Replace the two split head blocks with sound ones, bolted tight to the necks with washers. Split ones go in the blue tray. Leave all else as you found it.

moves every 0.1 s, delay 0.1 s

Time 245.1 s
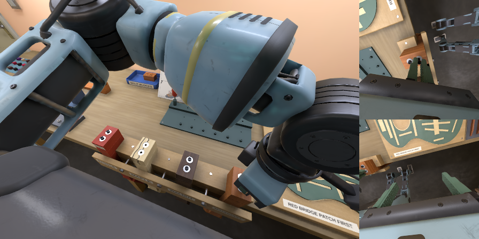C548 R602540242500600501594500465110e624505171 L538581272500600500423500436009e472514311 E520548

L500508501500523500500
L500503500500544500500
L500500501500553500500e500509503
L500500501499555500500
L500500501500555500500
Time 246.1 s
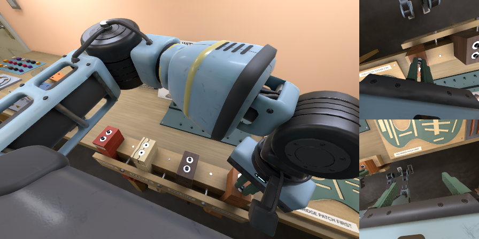C548 R602540242500600501594500465110e624505171 L537584272500600500444500583009e473526315 E520548

L502500501499555500500
L502500501499555500500e501508501
L501500501499555500500
L501500501500556499500
L501500501500556499500e500506501
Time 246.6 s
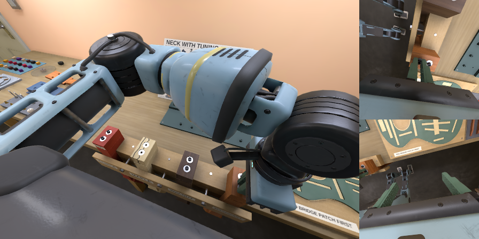C548 R602540242500600501594500465110e624505171 L537584272499600500543500590009e474531315 E520548

L501500500500555500500
L501500500500555500500
L501500500499554500500e501505500
L501500500499555500500
L501500500499556500500
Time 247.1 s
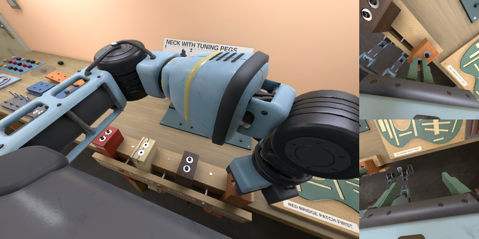C548 R602540242500600501594500465110e624505171 L537584272500600500599500510009e474534316 E520548

L501500500500555500500
L501500500500555500500e501504500
L501500500500555500500
L501500500500555500500
L501500500499555500500e500502500
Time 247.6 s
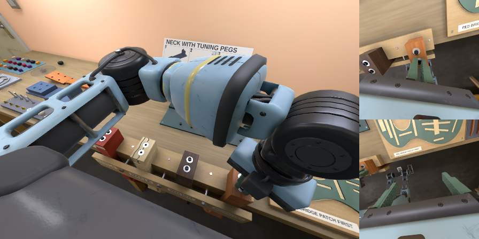C548 R602540242500600501594500465110e624505171 L538583272500600500560500420008e474537316 E520548

L501500500499555500500
L501500500500555500500
L501500500500551500500
L501498500500533500500
L501496501500512500500
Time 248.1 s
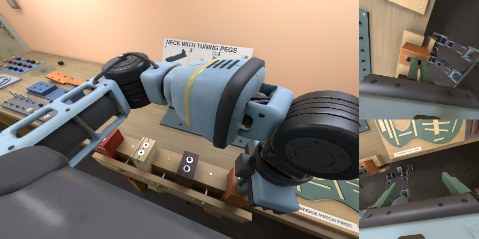C548 R602540242500600501594500465110e624505171 L538584272500600500468500405008e475540316 E520548

hold
hold
L501496501500499500510
L501496501500499500507
hold
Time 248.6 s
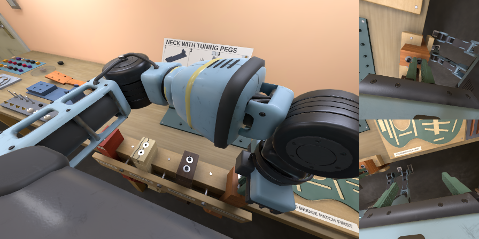C548 R602540242500600501594500465110e624505171 L538583272500600500463500407018e475540316 E520548

hold
L500499499
L500495499
L500492500
L500494500
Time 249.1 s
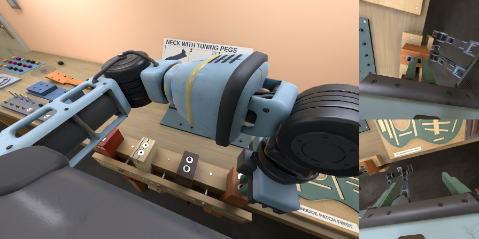C548 R602540242500600501594500465110e624505171 L538581272500600500464500407015e475539315 E520548

L499498500
hold
hold
L500501500500500500540
L500503500500497500540
L500502500500478500540e499496500
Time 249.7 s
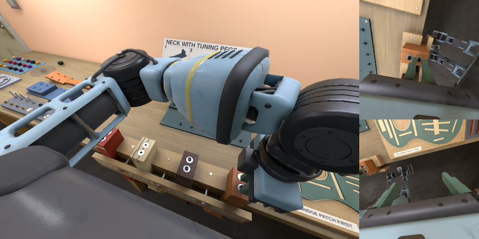C548 R602540242500600501594500465110e624505171 L538580272500600500464500407022e475538315 E520548

L500500500501458499540
L500499500501449499540
L500500500500448500535
L500499500500447500500e499493500
L500499500501447500500
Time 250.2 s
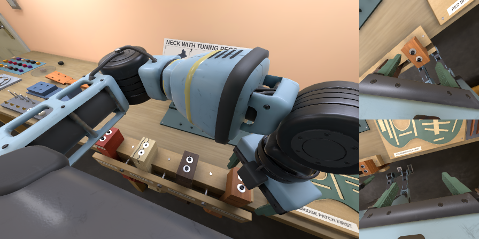C548 R602540242500600501594500465110e624505171 L538581272500600500543500410093e475537316 E520548

L500499500501447500500
L501499500500447500500e498491500
L500499500500447499500
L500499500501447499500
L500499500500448500500
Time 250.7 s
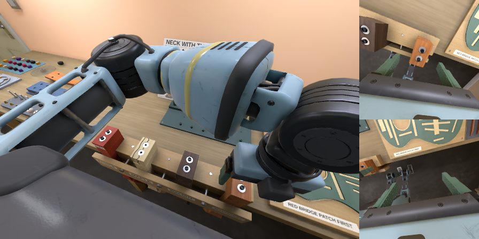C548 R602540242500600501594500465110e624505171 L538580272500600500599500486093e474532315 E520548

L500500500500447500500
L500500500500447500500e500490498
L500499500500448500500
L500499500501447500500
L500499500500447500500e500490498
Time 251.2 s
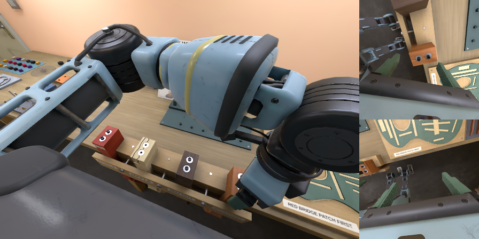C548 R602540242500600501594500465110e624505171 L538580272500600500566500575093e473528315 E520548

L500499500500447500500
L500499500501448500500
L500499500501447500500e498488498
L500499500500447499500
L500499500500448499500
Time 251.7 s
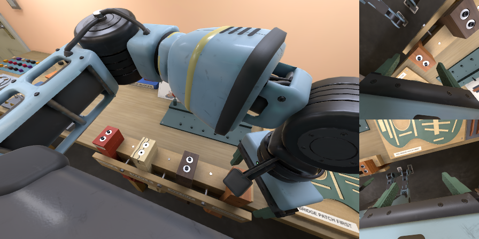C548 R602540242500600501594500465110e624506171 L538580272500600500473500596093e473523314 E520548

L499500500500448500500e500489496
L500499500500447500500
L500499500501447500500e499485495
L500499500501447500500
L500500500500448500500
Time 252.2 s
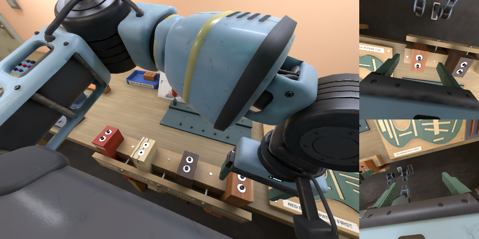C548 R602540242500600501594500465110e624505171 L538579272500600501405500530093e472516312 E520548

L500499500500447499500e498485494
L500499500501447499500
L500499499500448500500
L499499500500451500500e499484492
L496499502499468498500e491483495
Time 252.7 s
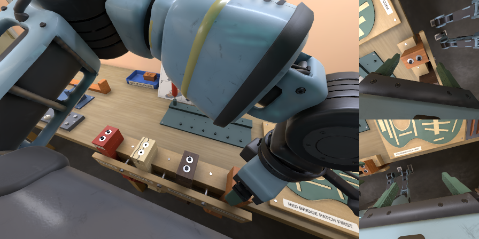C548 R602540242500600501594500465110e624505171 L538578272500600500422500438093e471508309 E520548

L490500504498487496500e481486501
L479500508495495492500e465487507
L470500512493495489500e448486510
L465500514492495487500e438493512
L464500514492495487500e432505514
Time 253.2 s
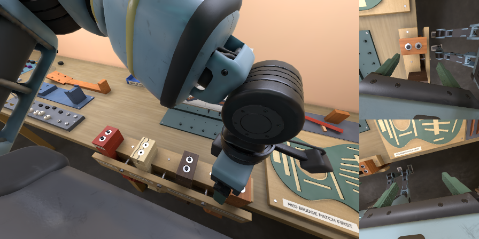C548 R602540242500600501594500465110e624505171 L528578276514599493440502420093e456500310 E520548

L463499515492494486500e427515512
L463499515492494486500e424522507
L463499515492494486500e423529501
L463499515491494487500e422535494
L463498516491494486500e423537483
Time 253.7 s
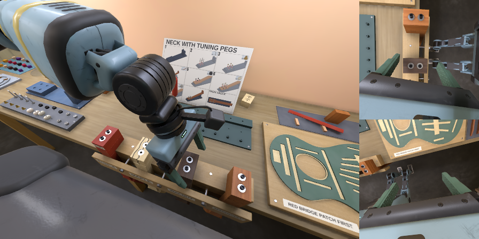C548 R602540242500600501594500465110e624505171 L507578284541589481450505414093e417509315 E520548

L463498516492494486500
L462498516492494486500
L463497516492494487500
L464497515492494487500
L468498514492495488500
